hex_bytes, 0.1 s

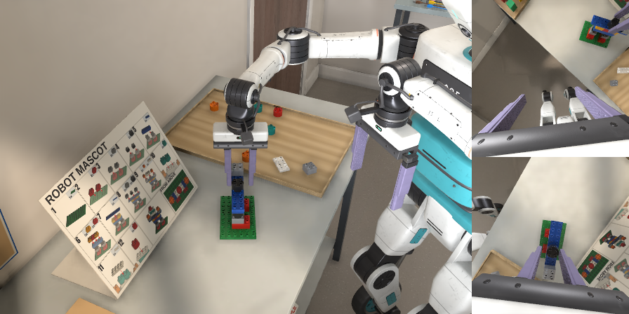R 8 863 980, 0 100 0, -100 0 -1, 44. L 296 724 811, 0 100 0, -42 0 91, 128. Base. Camera 1001, 0 63 78, 100 0 0

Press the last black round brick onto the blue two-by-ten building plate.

79878078B7FF82D7B3A78800800800800800800000800800800
